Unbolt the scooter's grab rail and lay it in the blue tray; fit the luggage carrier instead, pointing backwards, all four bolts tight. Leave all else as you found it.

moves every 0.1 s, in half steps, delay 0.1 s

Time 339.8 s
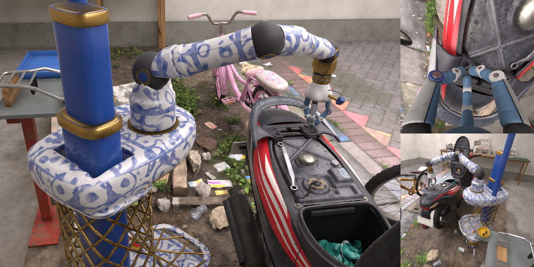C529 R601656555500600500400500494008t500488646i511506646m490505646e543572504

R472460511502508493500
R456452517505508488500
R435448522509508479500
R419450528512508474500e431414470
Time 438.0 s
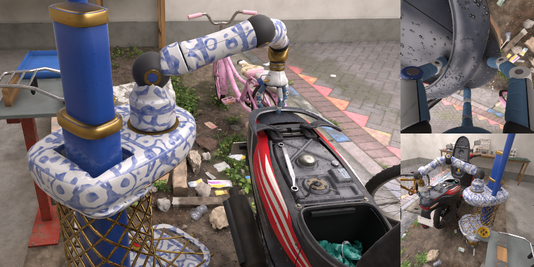C529 R577667604502599487483514598085t500449647i543525647m457525647e545577543

R499502498t500501500i494496500m506496500
Ri499499500m501499500
R500504500t500512499i487493498m514493498
Rt500525495i474485492m527485492
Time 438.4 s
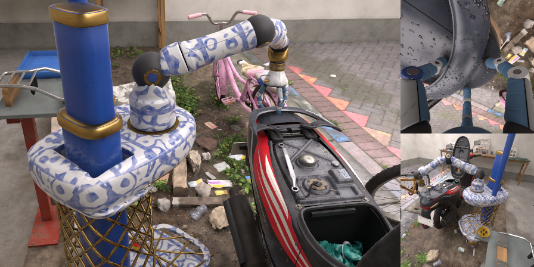C529 R577667604503599487483514598080t500449647i540523647m460523647e545577543

Rt500537489i461478482m539478482
Rt500539485i464479479m536478478
Rt500544482i471477481m529476480
Rt500546482i475478482m523477483
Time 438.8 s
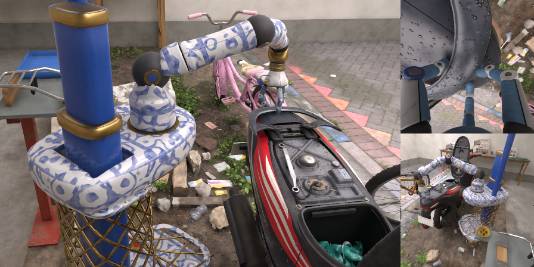C529 R577667604503599486483514598043t500455646i514517640m487518639e545577543

hold
hold
hold
hold
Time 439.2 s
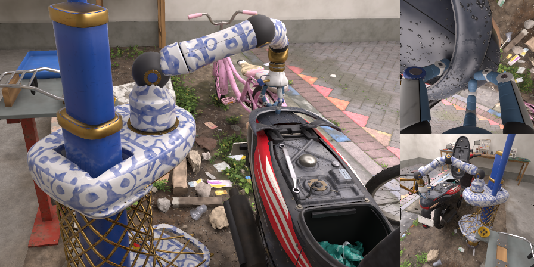C529 R577667604503599486483514598040t500456646i509518640m492518640e545577543

hold
R498498501
R498494501
R500486500
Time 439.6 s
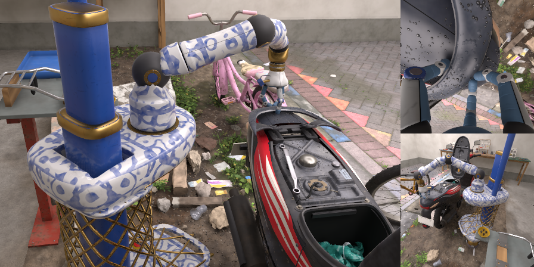C529 R577667604502599486483514598040t500457646i509518640m492519640e545577543

R500480500
R500478500
R500476500
R500472500t500542482i486476485m515476485
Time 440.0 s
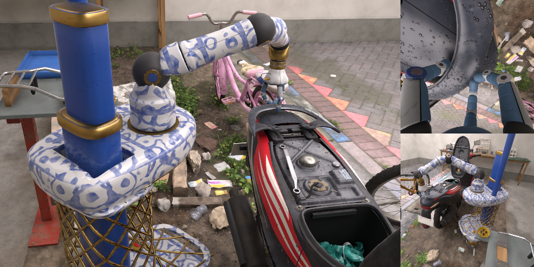C529 R577663604502599488483512598040t500457647i506519639m493519639e544575541

R500474500494500500500t500541483i487477486m514477486
R500480500
R500486500i488477487m513477487
hold
